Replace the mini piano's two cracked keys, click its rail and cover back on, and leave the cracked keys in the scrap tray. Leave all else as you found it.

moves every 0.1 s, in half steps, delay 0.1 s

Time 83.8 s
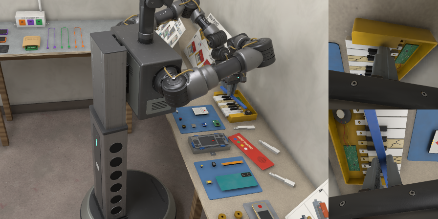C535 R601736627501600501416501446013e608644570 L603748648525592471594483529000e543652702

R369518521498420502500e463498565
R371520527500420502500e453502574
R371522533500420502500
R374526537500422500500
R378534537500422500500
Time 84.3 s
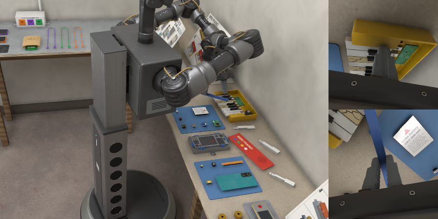C535 R569741632500600500470500405013e598644586 L603749649525592471594484529000e543652702

R393546534500430500500
R415558527500440502500
R449560514500462502500
R482552505502484500500
R500534500
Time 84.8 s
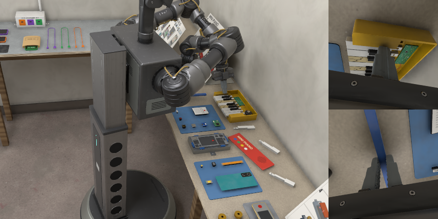C535 R545752639500600499524499403013e584652604 L602749649525592471594483529000e543652702

R502518500
hold
R500504500500500500517
hold
hold
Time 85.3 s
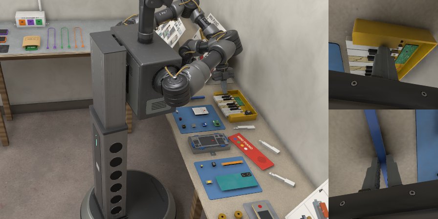C535 R545756639500600500525500403013e584655605 L603748648525592471594483529000e543652702

hold
hold
hold
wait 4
R498498498
R496498498 L500500500
